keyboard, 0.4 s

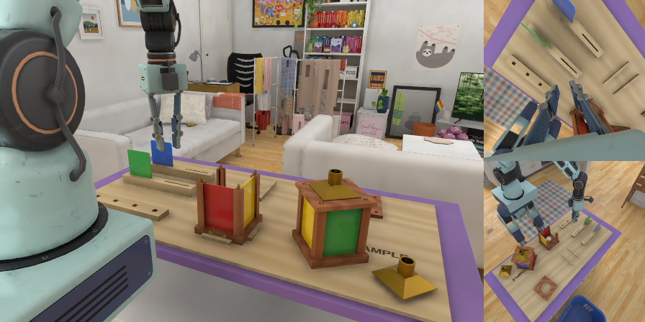R -180 241 803, 0 100 -1, 83 0 55, 28. Base. Camera 406, 0 34 94, 100 0 0

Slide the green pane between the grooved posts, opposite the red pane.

> a71 f12 w59 q21
